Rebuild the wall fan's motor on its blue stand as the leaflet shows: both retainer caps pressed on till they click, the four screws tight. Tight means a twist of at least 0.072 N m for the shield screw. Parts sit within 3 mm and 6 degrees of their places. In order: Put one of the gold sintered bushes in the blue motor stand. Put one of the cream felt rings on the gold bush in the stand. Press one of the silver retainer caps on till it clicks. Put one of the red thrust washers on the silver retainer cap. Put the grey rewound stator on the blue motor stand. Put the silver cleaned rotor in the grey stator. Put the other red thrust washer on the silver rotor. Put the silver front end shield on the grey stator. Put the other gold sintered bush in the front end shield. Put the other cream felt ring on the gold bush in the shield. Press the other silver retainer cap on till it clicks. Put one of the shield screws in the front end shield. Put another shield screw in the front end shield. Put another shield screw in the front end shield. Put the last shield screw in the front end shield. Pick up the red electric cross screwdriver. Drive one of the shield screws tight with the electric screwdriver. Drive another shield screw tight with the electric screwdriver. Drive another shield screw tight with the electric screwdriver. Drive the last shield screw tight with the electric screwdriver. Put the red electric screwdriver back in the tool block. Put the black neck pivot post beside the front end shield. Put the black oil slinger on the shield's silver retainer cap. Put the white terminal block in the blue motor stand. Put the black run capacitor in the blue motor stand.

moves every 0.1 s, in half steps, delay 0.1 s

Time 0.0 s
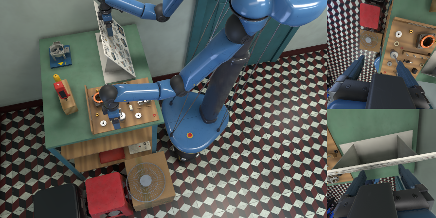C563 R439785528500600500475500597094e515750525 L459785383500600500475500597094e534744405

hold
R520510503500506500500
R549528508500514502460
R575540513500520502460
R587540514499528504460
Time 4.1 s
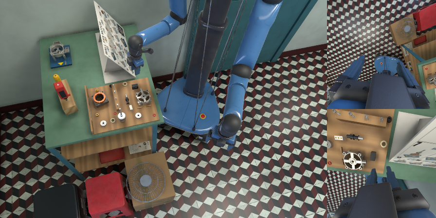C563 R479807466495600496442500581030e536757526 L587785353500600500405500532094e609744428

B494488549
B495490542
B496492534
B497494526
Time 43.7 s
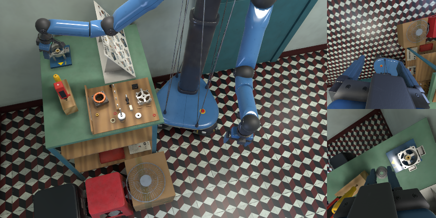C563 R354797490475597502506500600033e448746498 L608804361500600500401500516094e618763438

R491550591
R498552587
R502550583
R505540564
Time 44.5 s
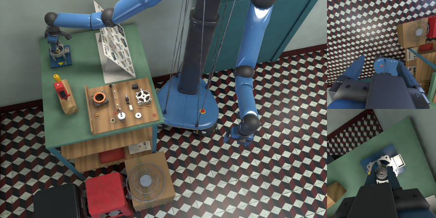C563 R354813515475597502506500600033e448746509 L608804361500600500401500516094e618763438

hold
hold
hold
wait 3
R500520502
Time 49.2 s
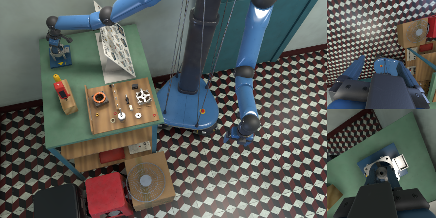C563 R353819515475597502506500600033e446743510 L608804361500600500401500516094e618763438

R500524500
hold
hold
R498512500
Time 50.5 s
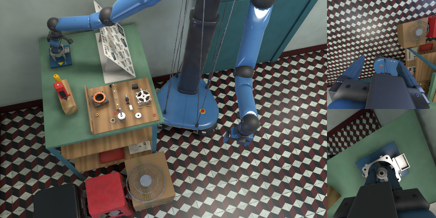C563 R354822515475597502506500600033e446743509 L608804361500600500401500516094e618763438

R496498501498498500510
R496498501498498502507
hold
R496498501500500500500
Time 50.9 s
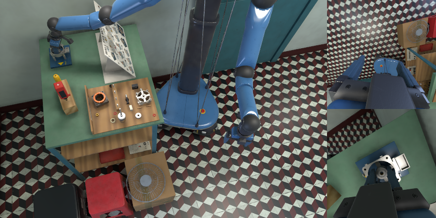C563 R354822515475597501506500600034e445743510 L608804361500600500401500516094e618763438

hold
R502502500
R502496500
R502474500
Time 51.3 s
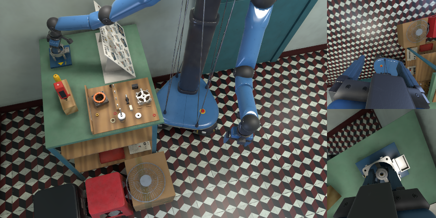C563 R353822515475597502506500600040e445742510 L608804361500600500401500516094e618763438

R501454494
R496446466
R491446435
R494444416
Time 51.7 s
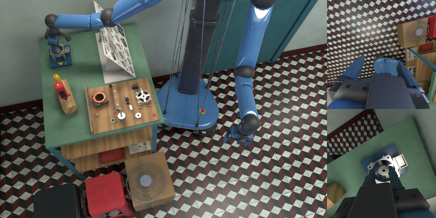C563 R353812510475597501506500600040e447745506 L608804361500600500401500516094e618763438

R499440411500500500500
R505438410
R510438413
R516436414498500502500
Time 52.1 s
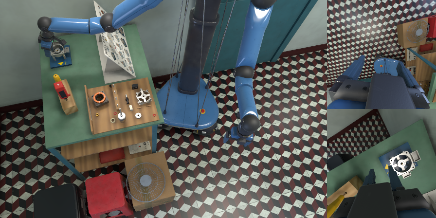C563 R353798490475597502506500600040e448745497 L608805361500600500401500516094e618763438

R522438415498500502491
R528440414
R530440414
R539446416500500500500
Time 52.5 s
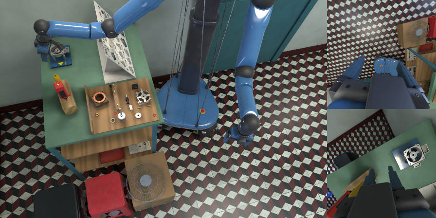C563 R359785471473596501506501600031e450746488 L608804361500600500401500516094e618763438

R545450417
R556456420498500500500
R564462422
R573476427498500502500
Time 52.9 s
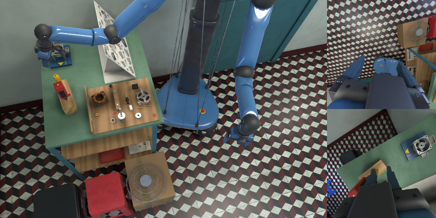C563 R370774453472596500506501600031e455749479 L608804361500600500401500516094e618763438

R582488432
R590506442498500500500
R593520452
R595532460
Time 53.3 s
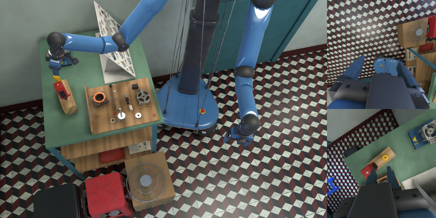C563 R388773439471596499506503600031e467757474 L608805361500600500401500516094e618763438

R596538466498500498500
R595542472
R595546476
R596550478
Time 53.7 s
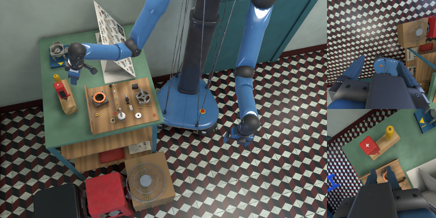C563 R409781431471596498506504600031e482766476 L608804361500600500401500516094e618763438

R594550480498500498500
R594550482
R596550482500498498500
R596548482
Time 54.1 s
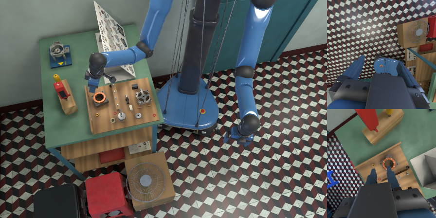C563 R428791427471596497506505600031e494772480 L608804361500600500401500516094e618763438

R596548482499500496500
R596548482
R596546482501500496500
R596544482
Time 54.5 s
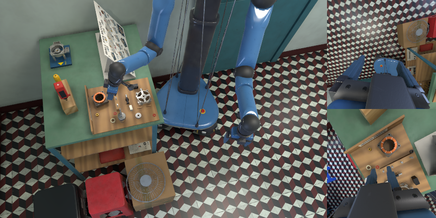C563 R452803423473596497506504600031e508776488 L608804361500600500401500516094e618763438

R598542482501500496500
R598542482501500496500
R598542482502500498500
R600540481504500497500
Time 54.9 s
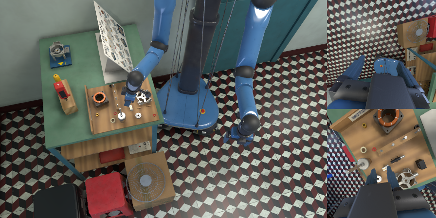C563 R474813419475597499506503600031e514778492 L608804361500600500401500516094e618763438

R600538479
R598536480501500496500
R592532481
R570524484
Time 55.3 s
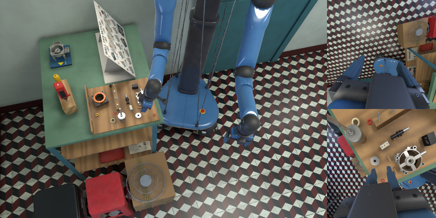C563 R493820415476597501506501600031e516778493 L608804361500600500401500516094e618763438

R545516490
R521506494
hold
hold
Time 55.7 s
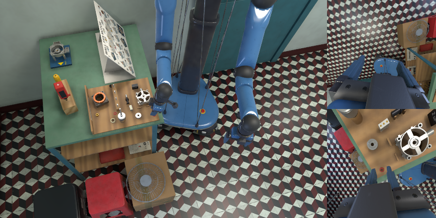C563 R504824413477597501506501600031e518778491 L608804361500600500401500516094e618763438

hold
hold
hold
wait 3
R500516500502500500500
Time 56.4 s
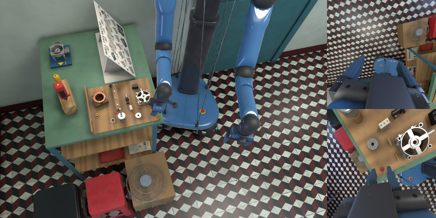C563 R504824412477597501506501600031e518778491 L608804361500600500401500516094e618763438

R500532500
R498538500
R498536500
R500528500
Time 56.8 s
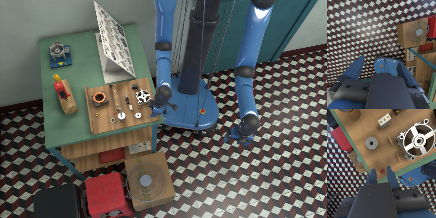C563 R504831412477597502506500600031e518778491 L608804361500600500401500516094e618763438

R500518502
hold
hold
R500500500500500500495
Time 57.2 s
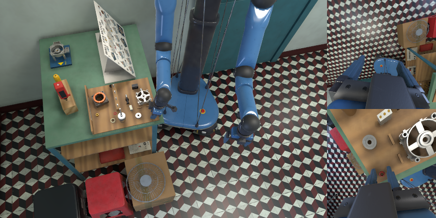C563 R504834412477597502506500600031e518778492 L608804361500600500401500516094e618763438

hold
hold
R500500500500500500495
hold
